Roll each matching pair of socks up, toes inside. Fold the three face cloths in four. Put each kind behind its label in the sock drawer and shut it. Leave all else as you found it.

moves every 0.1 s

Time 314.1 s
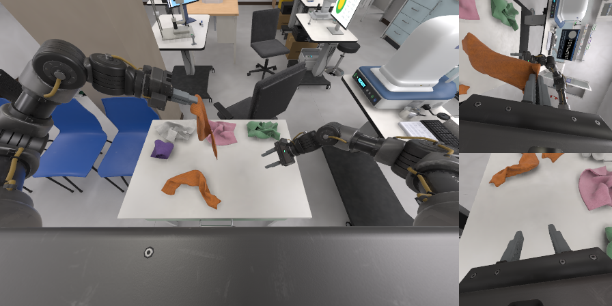C558 R545665343428570496478483596050e631589301 L477581349587548515549413490003e374575303

hold
hold
hold
hold
hold
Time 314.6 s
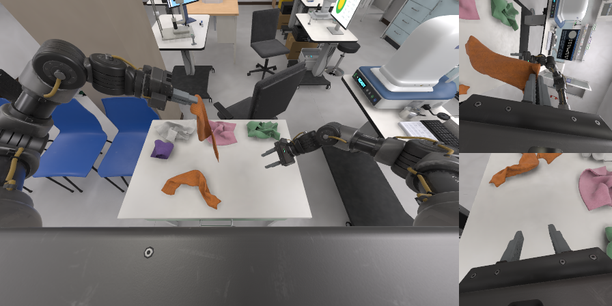C558 R545665343428570496478483596050e630589301 L477581349587548515549413490003e374575303

hold
hold
hold
hold
hold
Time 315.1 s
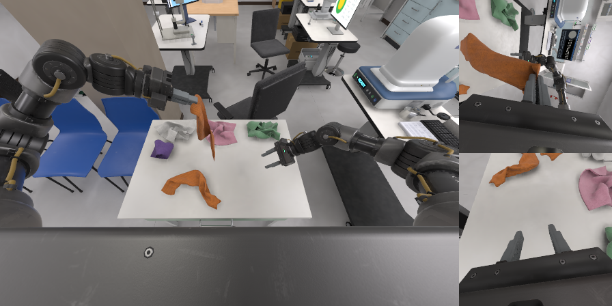C558 R545665343428570496478483596050e630589301 L477581349587548515549413490003e374575303

hold
hold
hold
hold
hold
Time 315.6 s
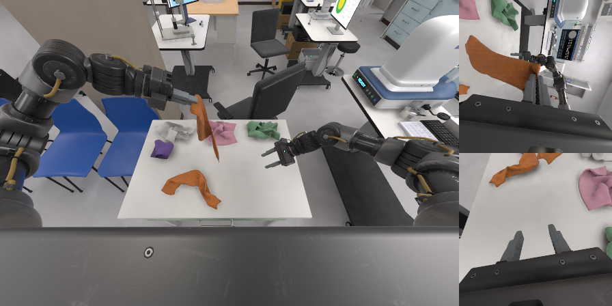C558 R545665343428570496478483596050e630589301 L477581349587548515549413490003e374575303

hold
hold
hold
hold
hold
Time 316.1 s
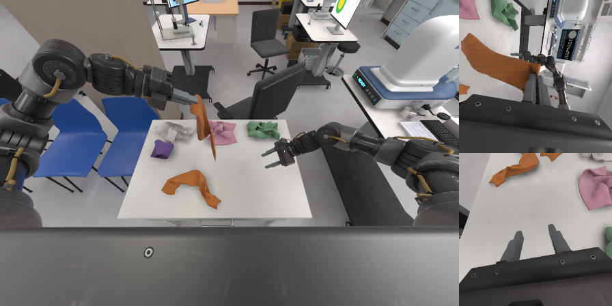C558 R545665343428570496478483596050e630589301 L477581349587548515549413490003e374575303

hold
hold
hold
hold
hold
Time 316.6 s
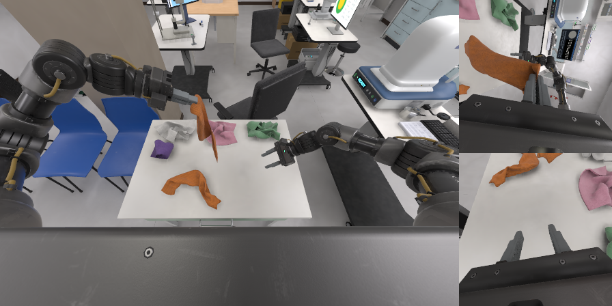C558 R545665343428570496478483596050e630589301 L477581349587548515549413490003e374575303

hold
hold
hold
hold
hold
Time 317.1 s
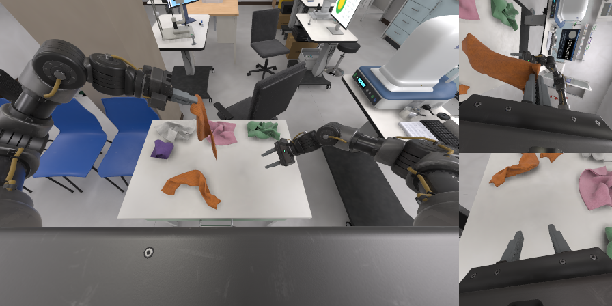C558 R545665343428570496478483596050e630589301 L477581349587548515549413490003e374575303

hold
hold
hold
hold
hold
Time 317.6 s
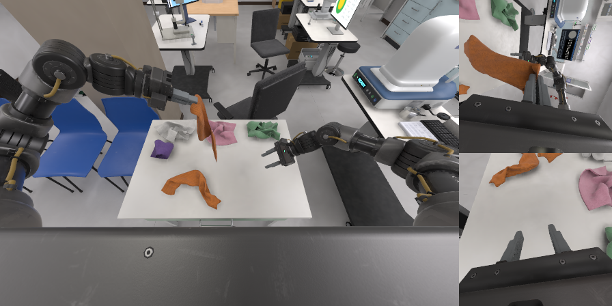C558 R545665343428570496478483596050e630589301 L477581349587548515549413490003e374575303

hold
hold
hold
hold
hold
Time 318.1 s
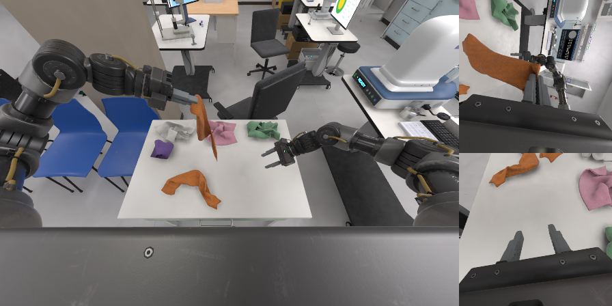C558 R545665343428570496478483596050e630589301 L477581349587548515549413490003e374575303

hold
hold
hold
hold
hold
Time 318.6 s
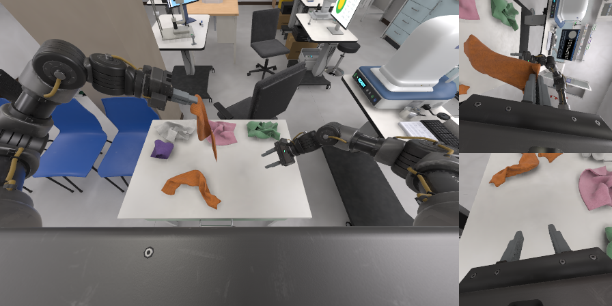C558 R545665343428570496478483596050e630589301 L477581349587548515549413490003e374575303

hold
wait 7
L511500493500502500500
L524500484500504500500
L539501475500507500500
L546501471500508501500
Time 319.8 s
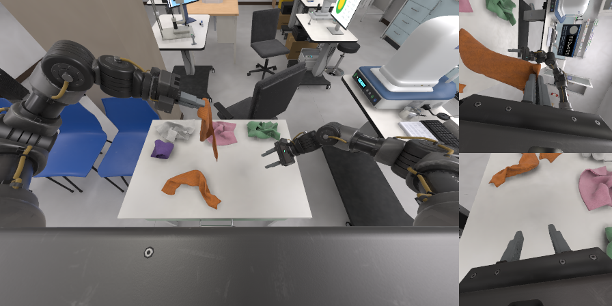C558 R545665343428570496478483596050e631589301 L485582344587548511549414488003e379576306

L548501469500509501500
L544502471501509500500
L538503474501510500500e528501518
L534503476500510500500
L529503479500509501500
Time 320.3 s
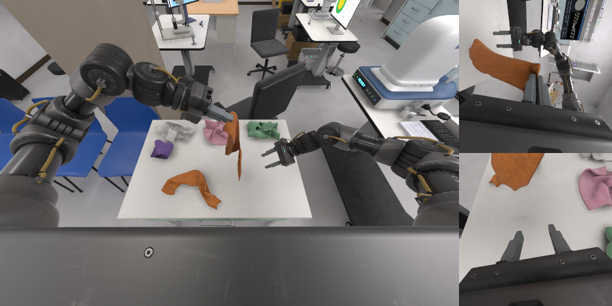C558 R545665343428570496478483596050e630589301 L506583331587549497547414480003e393577317

L526505481500509500500
L521505485500509500500
L518506487500509500500
L513506489501509501500
L510507490501510501500
